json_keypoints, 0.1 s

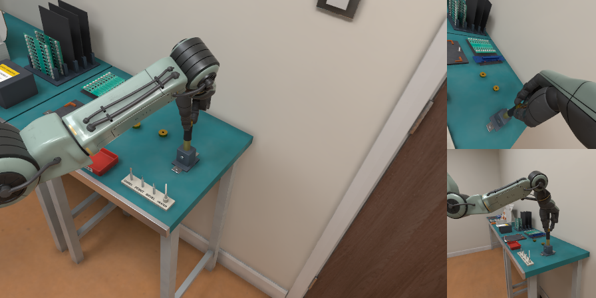R 613 -298 149, 0 -1 -100, 99 17 0, 8, tips 20 42 148, 31 68 150, 7 70 149, -14 51 68. Camera -31 -483 702, 72 10 -69, 25 -96 13
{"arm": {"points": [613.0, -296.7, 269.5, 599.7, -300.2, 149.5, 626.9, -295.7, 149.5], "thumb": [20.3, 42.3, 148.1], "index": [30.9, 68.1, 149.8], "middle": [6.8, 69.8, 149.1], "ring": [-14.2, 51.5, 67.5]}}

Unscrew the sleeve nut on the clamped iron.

{"arm": {"points": [615.2, -298.7, 269.5, 605.8, -303.5, 149.5, 623.4, -294.0, 149.4], "thumb": [22.3, 69.5, 137.0], "index": [27.8, 54.7, 144.4], "middle": [7.1, 57.7, 143.3], "ring": [-13.7, 50.9, 67.8]}}
